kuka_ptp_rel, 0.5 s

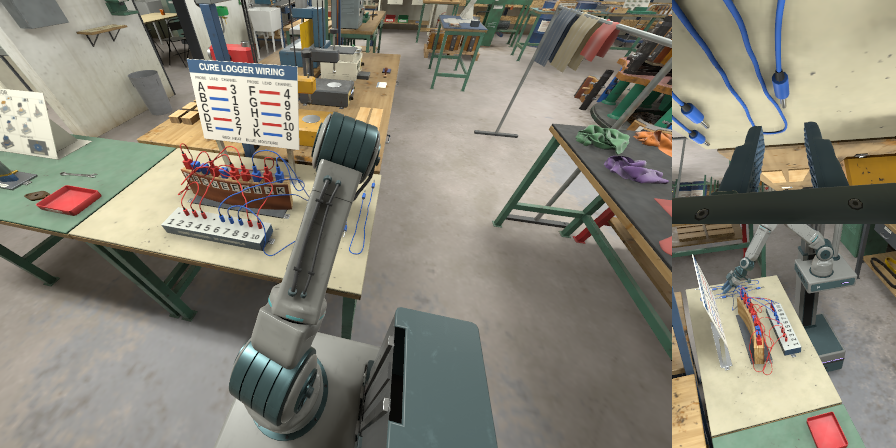R joints 104 44 24 103 55 -17 116, 102 -670 60, 1 -70 -71, 100 2 0, 31. Torso joints 529. Base. Head -77 47. Camera -59 72 680, 15 -66 -73, -97 -22 0

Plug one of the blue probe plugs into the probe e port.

PTP_REL {A1 3.35, A2 5.44, A3 4.39, A4 -0.08, A5 -8.27, A6 -4.87, A7 4.41}
GRIP(20.5)
